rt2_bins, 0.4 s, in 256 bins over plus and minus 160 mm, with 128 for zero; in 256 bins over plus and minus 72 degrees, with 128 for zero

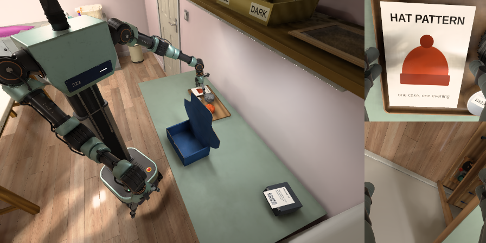R 574 -185 100, 0 0 -100, 0 100 0, 126, tips 0 -75 146, 12 74 147, -12 74 147. L 268 745 35, 7 11 -99, 84 -55 0, 113, tips 0 66 146, 12 -64 147, -12 -64 147. Base. Camera 893 -293 925, -43 53 -73, 79 61 -2

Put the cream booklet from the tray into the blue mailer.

0 128 128 128 128 128 128 0 128 128 128 128 128 128 128 128 128 128 127 121 128 128 128 27 128 128 128 128 128 128 128 128 128 128 128 128
